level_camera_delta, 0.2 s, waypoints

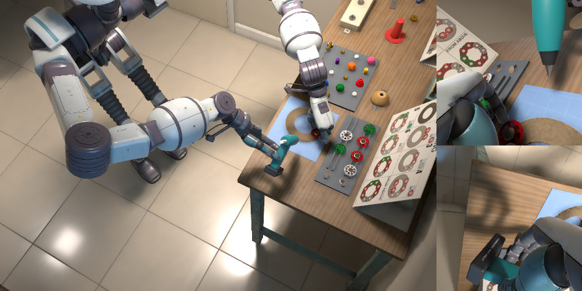R 88 1303 668, 75 13 -65, 21 88 43, 39, tips 25 50 153, 34 97 156, 5 121 155. L 264 1457 833, 2 100 -2, -40 3 91, 21, tips 25 -29 134, 26 -85 136, 9 -56 78. Base. Camera 1476, -7 88 48, 100 8 0

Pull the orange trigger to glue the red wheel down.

R493498498500500500485t507523491i497476495m500500500 L500510500500500500484t500493497i501509496m500500500 B500500500
